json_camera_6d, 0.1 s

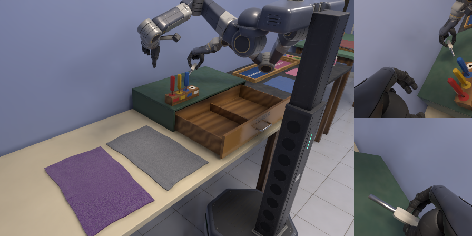R 97 -300 1607, -24 76 60, -93 -37 10, 18, tips 15 29 125, 24 62 125, 7 61 126, -10 42 57, -22 41 52. L -99 -253 1228, -5 68 73, 3 74 -68, 46, tips 15 -17 124, 24 -78 125, 6 -77 125, -10 -40 66, -21 -39 60. Base. Camera 1538, 4 -87 -49
{"right": {"position": [0.097, -0.300, 1.607], "rotation": [-0.294, 0.532, -0.794, -0.925, -0.367, 0.097], "gripper": 0.018, "thumb": [0.015, 0.029, 0.125], "index": [0.024, 0.062, 0.125], "middle": [0.007, 0.061, 0.126], "ring": [-0.010, 0.042, 0.057], "little": [-0.022, 0.041, 0.052]}, "left": {"position": [-0.099, -0.253, 1.228], "rotation": [0.998, 0.016, 0.060, 0.029, 0.735, -0.677], "gripper": 0.046, "thumb": [0.015, -0.017, 0.124], "index": [0.024, -0.078, 0.125], "middle": [0.006, -0.077, 0.125], "ring": [-0.010, -0.040, 0.066], "little": [-0.021, -0.039, 0.060]}, "base": [0.000, 0.000, 0.000]}

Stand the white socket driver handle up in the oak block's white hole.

{"right": {"position": [0.097, -0.302, 1.588], "rotation": [-0.204, 0.628, -0.752, -0.933, -0.358, -0.046], "gripper": 0.003, "thumb": [0.017, 0.045, 0.120], "index": [0.023, 0.056, 0.124], "middle": [0.006, 0.053, 0.123], "ring": [-0.011, 0.043, 0.056], "little": [-0.022, 0.042, 0.051]}, "left": {"position": [-0.099, -0.253, 1.228], "rotation": [0.998, 0.015, 0.059, 0.029, 0.735, -0.677], "gripper": 0.046, "thumb": [0.015, -0.017, 0.124], "index": [0.024, -0.077, 0.126], "middle": [0.006, -0.077, 0.125], "ring": [-0.010, -0.040, 0.066], "little": [-0.020, -0.039, 0.060]}, "base": [0.000, 0.000, 0.000]}
